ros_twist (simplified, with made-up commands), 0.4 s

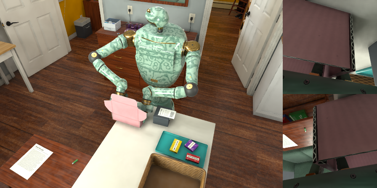R 507 -170 32, 63 0 -78, -1 100 -1, 24. L 505 43 32, 63 2 -78, -3 100 0, 24. Base. Camera 1352 415 1088, -69 -30 -66, -40 92 -1

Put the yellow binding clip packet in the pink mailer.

right_twist: {linear: {x: -0.017, y: -0.001, z: 0.043}, angular: {x: 0.00, y: 0.00, z: 0.00}}
right_gripper: {position: 0.024}
left_twist: {linear: {x: -0.016, y: 0.000, z: 0.044}, angular: {x: 0.00, y: 0.00, z: 0.00}}
left_gripper: {position: 0.024}
cmd_vel: {linear: {x: 0.000, y: 0.000}, angular: {z: 0.000}}
